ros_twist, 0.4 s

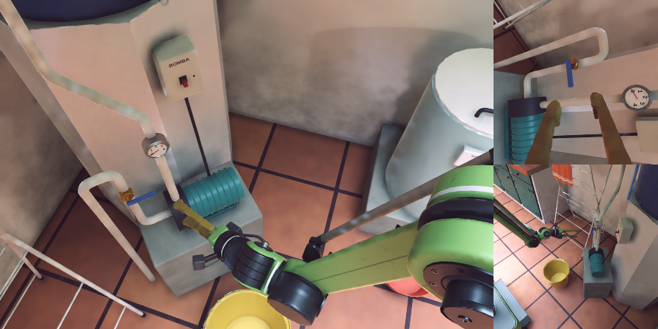R 286 909 776, 39 84 -38, 20 33 92, 46. Camera -55 606 1676, 49 19 -85, 32 -95 -3

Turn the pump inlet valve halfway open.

twist: {linear: {x: 0.032, y: 0.121, z: -0.084}, angular: {x: 0.32, y: -0.07, z: -0.11}}
gripper: {position: 0.046}
